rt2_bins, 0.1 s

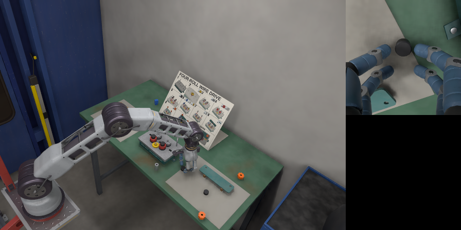R 910 -311 22, 0 1 -100, 46 89 1, 33, tips 19 -25 146, 18 24 146, -18 24 146, -18 -24 146. Base. Camera 125 -819 1156, 59 48 -65, 69 -72 9

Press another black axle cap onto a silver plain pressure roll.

0 128 128 127 128 128 128 212 128 128 128 128 128 128 128 128 128 128 128 128 128 128 128
